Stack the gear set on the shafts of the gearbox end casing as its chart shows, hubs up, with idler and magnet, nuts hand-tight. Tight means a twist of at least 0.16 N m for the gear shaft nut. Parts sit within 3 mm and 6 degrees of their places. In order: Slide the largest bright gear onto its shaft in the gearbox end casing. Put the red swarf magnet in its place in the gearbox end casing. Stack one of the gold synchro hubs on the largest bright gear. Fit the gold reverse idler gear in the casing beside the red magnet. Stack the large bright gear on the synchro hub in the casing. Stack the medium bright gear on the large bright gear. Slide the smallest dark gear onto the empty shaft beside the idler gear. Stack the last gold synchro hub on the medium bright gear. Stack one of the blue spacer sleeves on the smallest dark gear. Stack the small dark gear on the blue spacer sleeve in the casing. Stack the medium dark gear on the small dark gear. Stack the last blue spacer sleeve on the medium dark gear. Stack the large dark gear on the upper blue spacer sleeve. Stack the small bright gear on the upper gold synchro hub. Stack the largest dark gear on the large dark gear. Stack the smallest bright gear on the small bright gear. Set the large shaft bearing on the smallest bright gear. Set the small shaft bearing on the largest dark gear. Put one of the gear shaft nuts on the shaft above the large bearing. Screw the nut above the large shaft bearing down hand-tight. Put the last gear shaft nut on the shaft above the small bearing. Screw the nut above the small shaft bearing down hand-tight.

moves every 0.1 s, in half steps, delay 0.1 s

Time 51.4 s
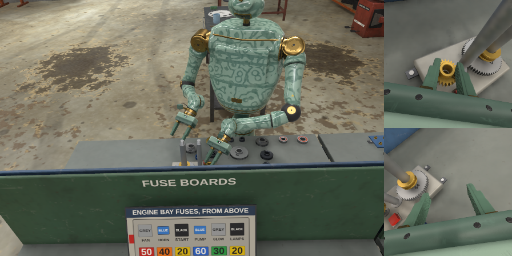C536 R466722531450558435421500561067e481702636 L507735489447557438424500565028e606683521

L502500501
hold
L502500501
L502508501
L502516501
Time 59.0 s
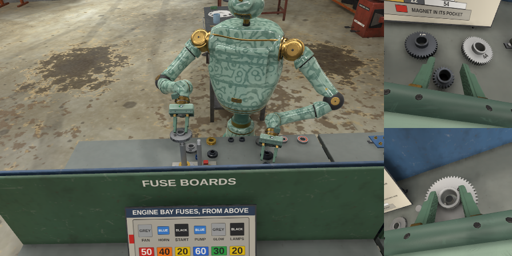C536 R474686494491558419401500511040e449677600 L581739497475557422405500531048e661679536

hold
R502496501
hold
R504502495
R507516482
R508530481
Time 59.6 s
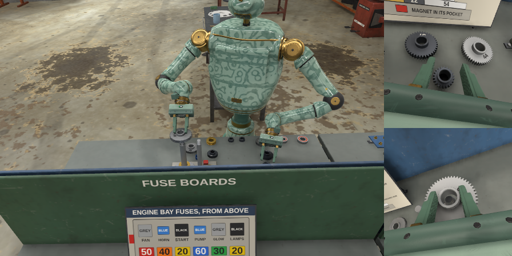C536 R474687493491558419401500511040e449677599 L581739497475557422405500531048e661679536

R504538493
R502544501
R502554504
R502570504
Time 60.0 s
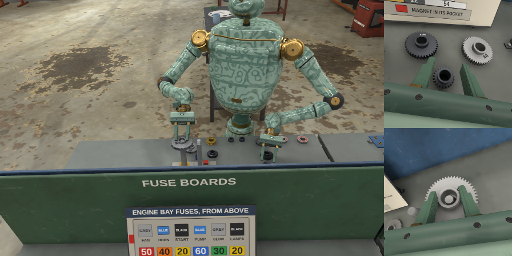C536 R475696490491557419401500511040e452680599 L581739497475557422405500531048e661679536

R499596502500502500500
R500598500e530532517
R500594503e531532513
R500578503
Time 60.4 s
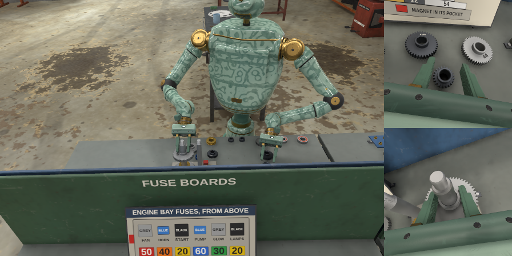C536 R475715490491557419401500511040e457686602 L581739497475557422405500531048e661679536

R500554503
R502530504
hold
R502504504
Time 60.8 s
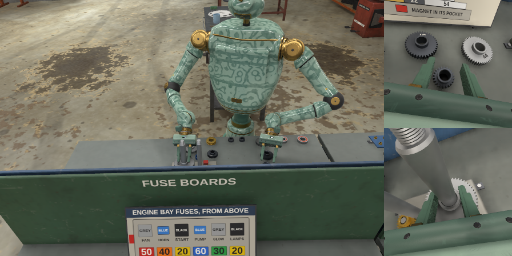C536 R475728490491557418401500511039e460689603 L581739497475557422405500531048e661679536

hold
hold
R500506503501500498521
hold
hold
